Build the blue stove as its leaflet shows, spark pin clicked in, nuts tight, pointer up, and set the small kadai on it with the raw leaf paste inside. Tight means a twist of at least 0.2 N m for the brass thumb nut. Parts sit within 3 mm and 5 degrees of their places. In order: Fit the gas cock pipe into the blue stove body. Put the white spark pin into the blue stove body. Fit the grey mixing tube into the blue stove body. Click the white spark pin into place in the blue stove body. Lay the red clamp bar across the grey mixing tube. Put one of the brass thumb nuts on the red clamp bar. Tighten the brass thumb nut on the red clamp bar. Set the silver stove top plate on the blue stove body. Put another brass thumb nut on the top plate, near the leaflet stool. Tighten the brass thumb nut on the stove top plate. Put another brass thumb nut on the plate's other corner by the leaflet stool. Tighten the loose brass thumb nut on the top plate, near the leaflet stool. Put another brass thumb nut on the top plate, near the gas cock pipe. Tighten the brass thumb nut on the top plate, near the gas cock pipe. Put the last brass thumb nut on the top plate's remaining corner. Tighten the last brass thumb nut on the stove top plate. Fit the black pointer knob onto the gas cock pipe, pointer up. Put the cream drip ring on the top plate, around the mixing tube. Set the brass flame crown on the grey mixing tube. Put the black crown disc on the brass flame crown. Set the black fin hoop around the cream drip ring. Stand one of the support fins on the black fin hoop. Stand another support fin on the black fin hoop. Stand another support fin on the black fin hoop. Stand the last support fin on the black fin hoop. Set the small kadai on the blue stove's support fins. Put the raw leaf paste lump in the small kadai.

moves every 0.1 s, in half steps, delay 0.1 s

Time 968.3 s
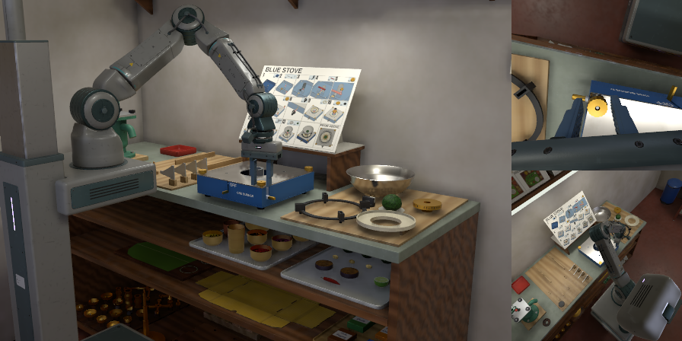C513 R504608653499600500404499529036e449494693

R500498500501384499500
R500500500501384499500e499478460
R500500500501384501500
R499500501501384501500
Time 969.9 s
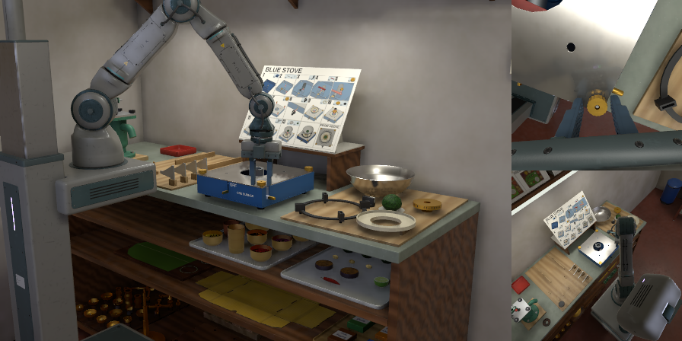C513 R504608654499600500599501489036e449481658

R500500500501384499500
R500500500501384499500
R500500500500386500500
R500500500501394501464
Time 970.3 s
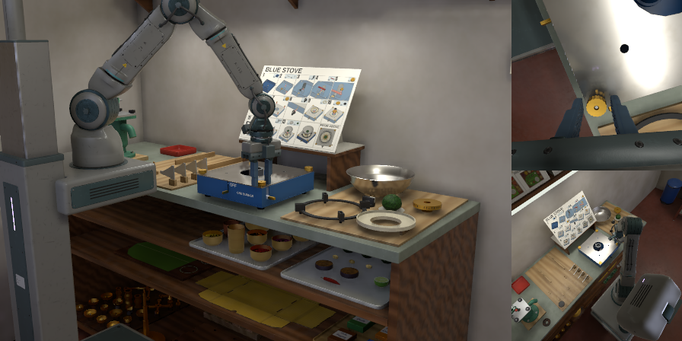C513 R504608653500600500575500566036e449481648

R501500501501430501500
hold
R500500500501496499500
R500500500501508499500
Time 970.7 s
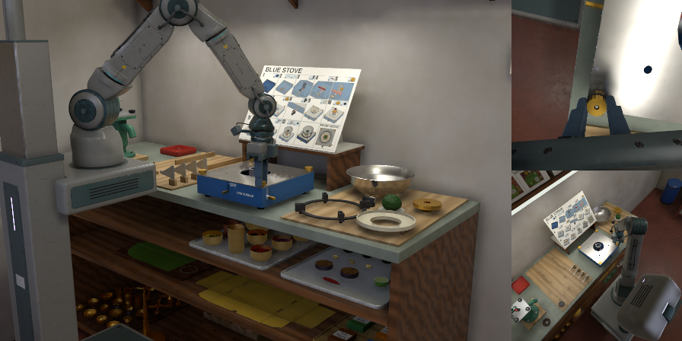C513 R504608653499600500542501591024e449482643

R500500500500546500500
R500500500500588500500e499496541
R500500500497610500500
R500500500497614500500
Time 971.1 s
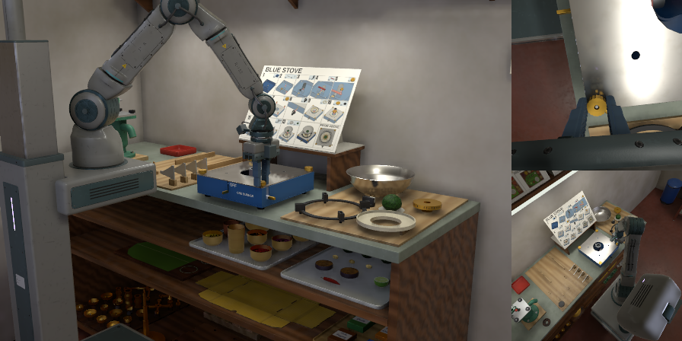C513 R504608653500600501575500567024e449481646

R500500500497614500500
R500500500499616501500
R499500499499614501500
R499500499499614501500
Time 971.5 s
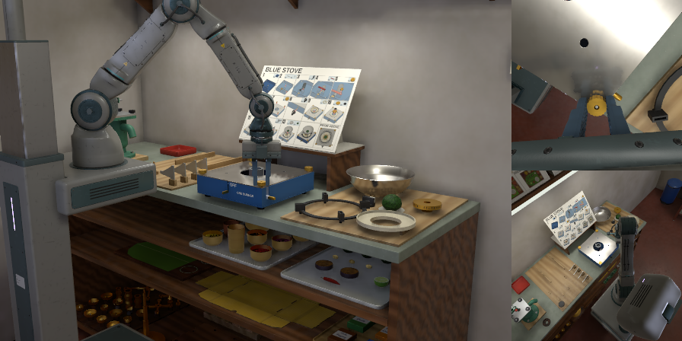C513 R504608653500600500600500490024e449481655

R499500499499614501500
R499500499497614500500
R499500499497614500500
R499500499499614501500
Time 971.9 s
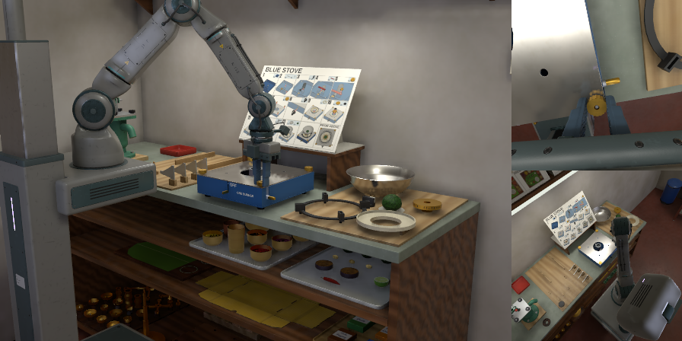C513 R504608653500600500561500421024e449481664

R499498499499614501500
R499498499497614500500
R499498499497614500500
R499498499497606500500
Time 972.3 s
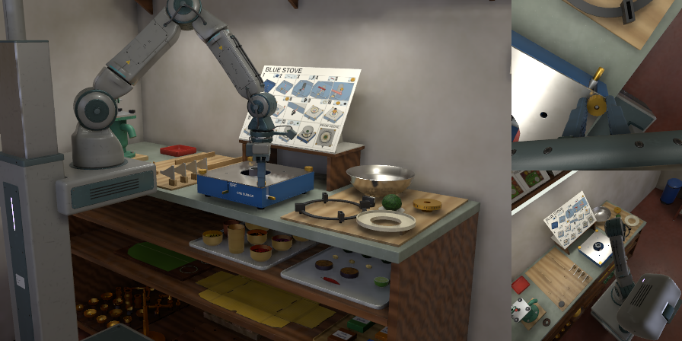C513 R504608653500600500483500401024e449483672

R499498499500568500500
R499498499500526500500
hold
hold
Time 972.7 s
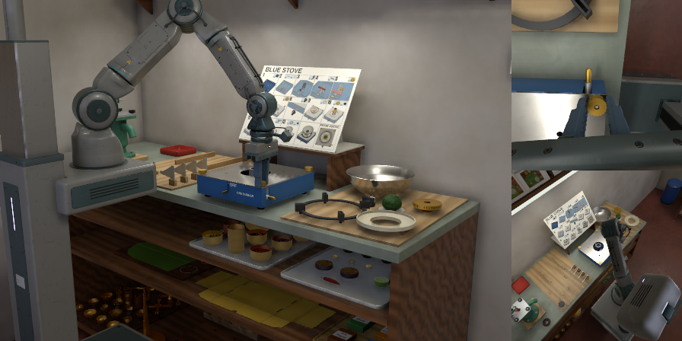C513 R504608653500600500446500416024e449485678

R499498499499520501500
R499498499499540501500e499508524
R499498499497550500500
R499498499497550500500
